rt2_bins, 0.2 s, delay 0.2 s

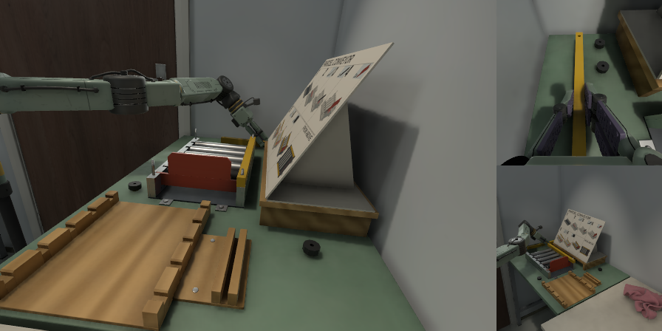R 891 480 31, 70 0 -71, 0 -100 0, 17. Base. Camera 932 -431 268, -10 93 -36, 99 13 7

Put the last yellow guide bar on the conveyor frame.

0 116 112 143 128 128 151 239 128 128 128
